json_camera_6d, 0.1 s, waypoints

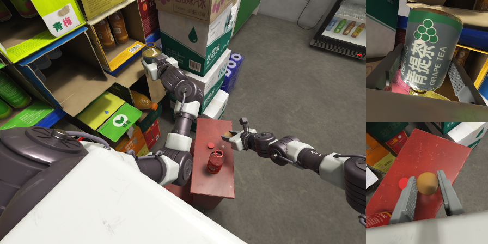R 204 61 837, -40 -9 91, 83 -46 32, 37. L -126 -265 752, -44 -57 70, -89 38 -25, 79. Camera 1297, 0 -56 -83
{"right": {"position": [0.204, 0.061, 0.837], "rotation": [-0.391, -0.884, -0.257, 0.830, -0.459, 0.317], "gripper": 0.037}, "left": {"position": [-0.126, -0.265, 0.752], "rotation": [0.121, 0.733, 0.670, -0.890, 0.379, -0.254], "gripper": 0.079}}

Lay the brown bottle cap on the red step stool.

{"right": {"position": [0.202, 0.068, 0.848], "rotation": [-0.386, -0.887, -0.252, 0.836, -0.452, 0.312], "gripper": 0.028}, "left": {"position": [-0.137, -0.273, 0.745], "rotation": [0.140, 0.724, 0.676, -0.839, 0.449, -0.307], "gripper": 0.073}}
